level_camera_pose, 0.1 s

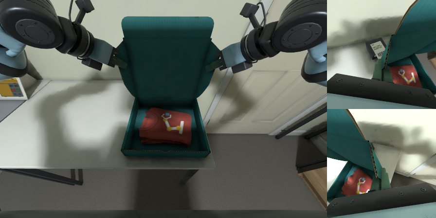R 165 190 360, -37 71 60, 85 0 52, 3. L -143 181 363, 37 70 61, 85 1 -52, 3. Base. Head 0 49. Camera 424, 0 75 66, 100 0 0
R541548340463571560585500552003 L464545341537570561585501448003 B500500500 E500500

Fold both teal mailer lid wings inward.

R541547340465572560587500550007 L464545341535570562587501451007
